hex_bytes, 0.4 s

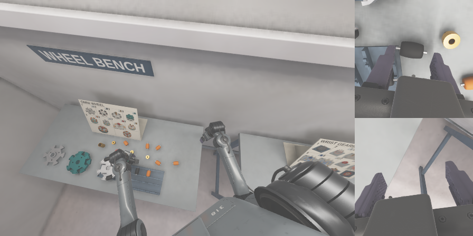R 217 827 225, 0 100 0, 88 0 47, 94. L -336 904 80, -1 100 0, 39 0 92, 57. Base. Camera 1809, 0 91 42, 100 0 0

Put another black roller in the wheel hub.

8008008008008008000008028158AC8047FD7EBBF4800800800
